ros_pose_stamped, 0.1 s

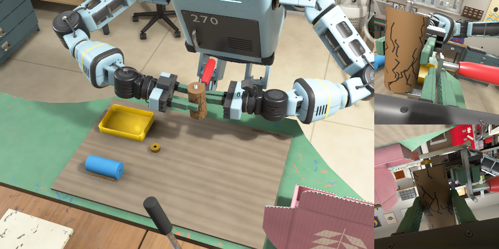R 470 47 186, -8 99 -13, -100 -8 1, 47. L 417 44 155, 10 -100 0, -99 -10 2, 5. Base. Camera 1274 377 991, -63 -29 -72, -35 93 -7
right_pose: {position: {x: 0.4701, y: 0.0474, z: 0.1861}, orientation: {x: -0.549, y: 0.514, z: 0.486, w: 0.445}}
right_gripper: {position: 0.0468}
left_pose: {position: {x: 0.4173, y: 0.0440, z: 0.1551}, orientation: {x: 0.528, y: -0.470, z: 0.521, w: 0.479}}
left_gripper: {position: 0.0054}
base: {forward: 0.0000, left: 0.0000, turn_left: 0.000}

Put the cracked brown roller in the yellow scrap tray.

right_pose: {position: {x: 0.4707, y: 0.0466, z: 0.2136}, orientation: {x: -0.549, y: 0.513, z: 0.487, w: 0.445}}
right_gripper: {position: 0.0369}
left_pose: {position: {x: 0.4176, y: 0.0443, z: 0.1547}, orientation: {x: 0.530, y: -0.468, z: 0.520, w: 0.479}}
left_gripper: {position: 0.0000}
base: {forward: 0.0000, left: -0.0003, turn_left: 0.000}
